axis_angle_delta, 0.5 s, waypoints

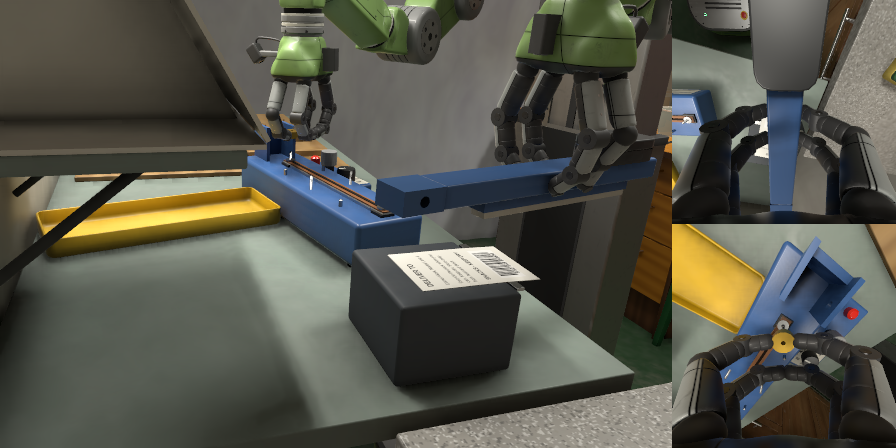R 512 -20 102, -2 3 -100, -83 -56 0, 16, tips 18 -16 131, 18 16 130, -18 7 127, -18 -6 127. L 483 396 160, 0 0 -100, 1 100 0, 29, tips 18 22 146, 18 -23 146, -18 -23 146, -18 22 146. Base. Camera 926 731 292, -50 -79 -35, -85 52 5

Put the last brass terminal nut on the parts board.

right position: -1.1 -7.5 3.0; rotation: -0.01 -0.03 -1.00 10.4; gripper: 0.1; thumb: 0.0 0.7 -0.4; index: 0.0 -1.1 -0.5; middle: 0.0 -0.3 -0.2; ring: 0.0 0.3 -0.2
left position: 0.0 0.1 0.2; rotation: 0.59 -0.81 0.03 0.1; gripper: 1.4; thumb: 0.0 -3.3 -1.7; index: 0.1 4.5 -2.7; middle: 0.1 4.6 -2.8; ring: 0.1 -4.6 -2.8
base: 0.0 0.0 0.0
